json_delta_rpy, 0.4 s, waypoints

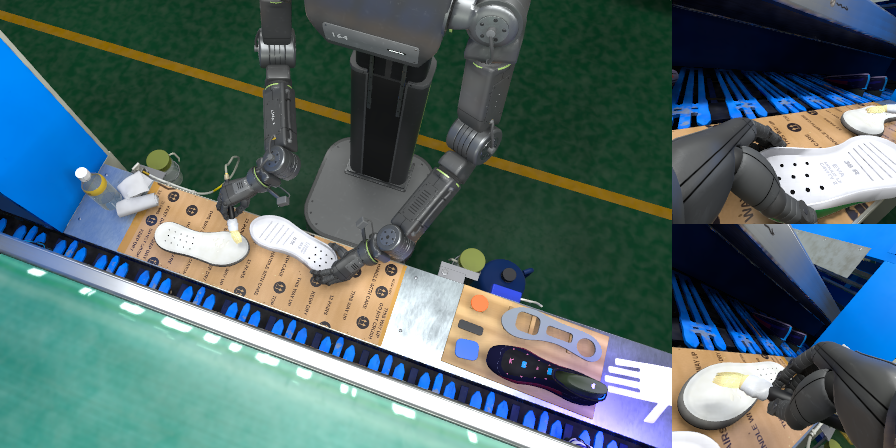R 433 -247 86, 33 -23 -92, 55 -74 38, 7, tips 13 27 104, 20 49 106, 4 45 105, -11 42 102, -23 43 92. L 449 3 26, -14 -75 -65, -98 18 -1, 71, tips 14 3 105, 17 -80 105, 4 -81 105, -10 -82 102, -23 -79 90. Base. Camera 781 188 1252, -33 -14 -93, -34 94 -2

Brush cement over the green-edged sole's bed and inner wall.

{"right": {"position": {"x": -9.8, "y": 30.8, "z": 7.0}, "rotation": {"roll": -12.4, "pitch": 13.9, "yaw": 23.4}, "grip": 0.00, "thumb": {"thumb_x": 2.6, "thumb_y": 32.2, "thumb_z": -16.7}, "index": {"index_x": -3.7, "index_y": -20.6, "index_z": -10.1}, "middle": {"middle_x": 0.3, "middle_y": -7.2, "middle_z": -4.0}, "ring": {"ring_x": 0.0, "ring_y": -0.2, "ring_z": -0.1}, "little": {"little_x": 2.0, "little_y": -2.0, "little_z": -1.0}}, "left": {"position": {"x": 0.0, "y": -0.1, "z": -0.8}, "rotation": {"roll": -0.2, "pitch": 0.3, "yaw": 0.1}, "grip": 0.66, "thumb": {"thumb_x": 0.1, "thumb_y": -20.5, "thumb_z": 0.1}, "index": {"index_x": 0.3, "index_y": 9.3, "index_z": 0.5}, "middle": {"middle_x": 0.0, "middle_y": 4.9, "middle_z": 0.0}, "ring": {"ring_x": 0.0, "ring_y": 4.0, "ring_z": 0.8}, "little": {"little_x": -1.1, "little_y": 1.0, "little_z": 0.1}}, "base": {"forward": -0.4, "left": 0.0, "turn_left": 0.0}}
